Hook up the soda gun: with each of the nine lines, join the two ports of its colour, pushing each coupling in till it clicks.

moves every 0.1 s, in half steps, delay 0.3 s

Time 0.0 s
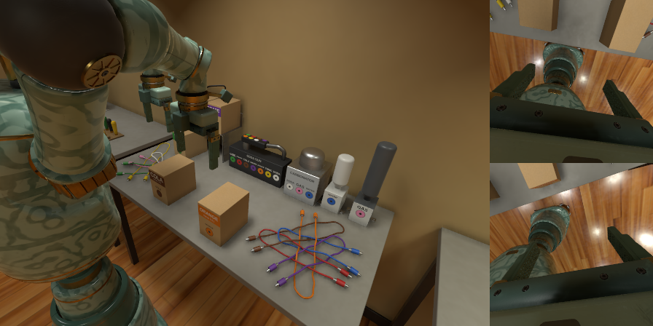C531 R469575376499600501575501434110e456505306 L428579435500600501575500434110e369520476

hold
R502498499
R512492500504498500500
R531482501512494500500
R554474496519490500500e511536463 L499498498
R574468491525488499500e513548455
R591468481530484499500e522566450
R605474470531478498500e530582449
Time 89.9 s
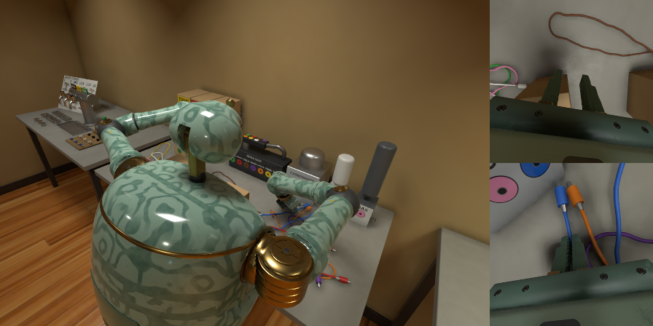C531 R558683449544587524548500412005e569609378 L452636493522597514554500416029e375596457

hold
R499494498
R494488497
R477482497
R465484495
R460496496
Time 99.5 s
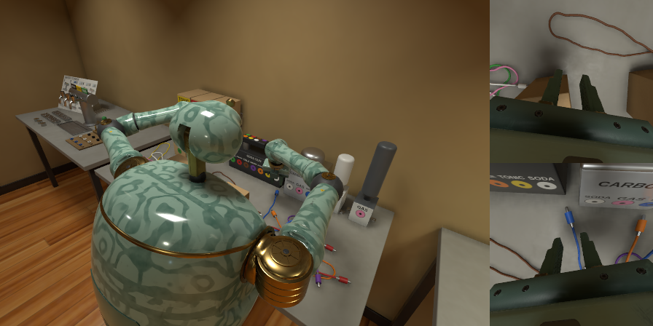C531 R539660471512594532594500465029e559604386 L452636493522597514554500416029e375596457

hold
R500508500506500499500
R498520501514500496500
R498536501524502493500
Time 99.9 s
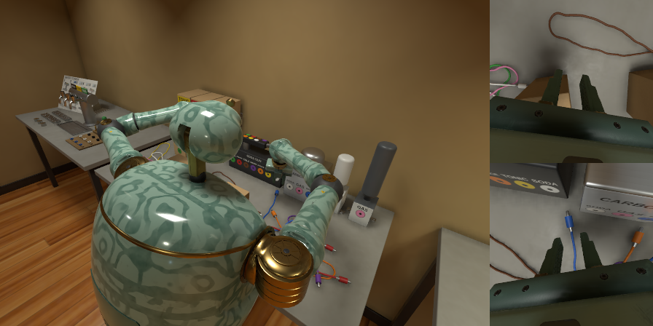C531 R540660473509594533596500473029e559605386 L452636493522597514554500416029e375596457

R498548504530502492500
R499556510526500494500
R501556518519500496500
R504550523510500497500e483528507
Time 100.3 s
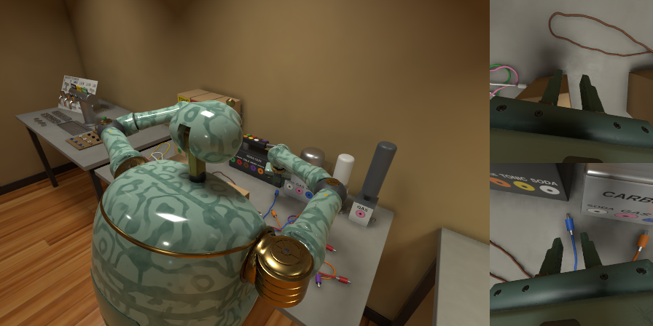C531 R540664473512590542596500472029e563608384 L452636493522597514554500416029e375596457

R505540525
R506530522
R505524516
R503516510
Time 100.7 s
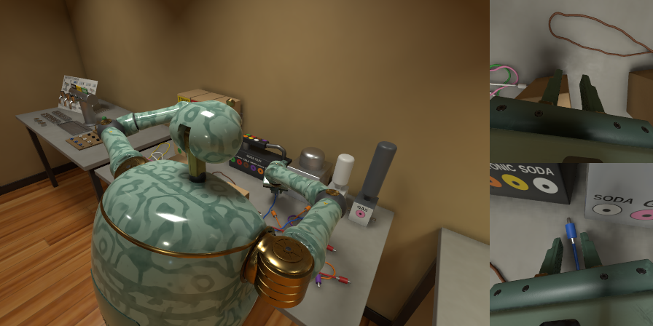C531 R540676477516583554596500472029e563616383 L452636493522597514554500416029e375596457

R503508505
hold
R501502502
hold
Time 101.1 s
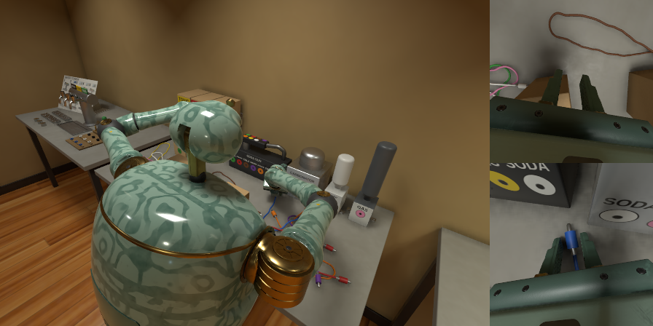C531 R542682481516582554596500472029e558619385 L452636493522597514554500416029e375596457

R501502502500502500471
hold
hold
hold
hold
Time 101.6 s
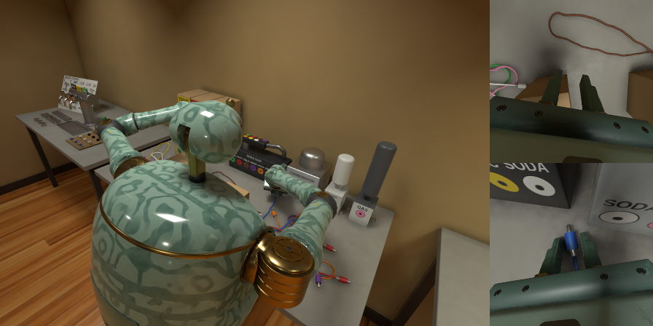C531 R542682481516582554596500472024e558620385 L452636493522597514554500416029e375596457

hold
R499494498 L512498500502500499500
R500484496 L527494498502502496497
R499466491498500501500 L547490498503502494500
R495450484494500501500 L568486497506502490500
R496440474488502503500 L586482496507504489500
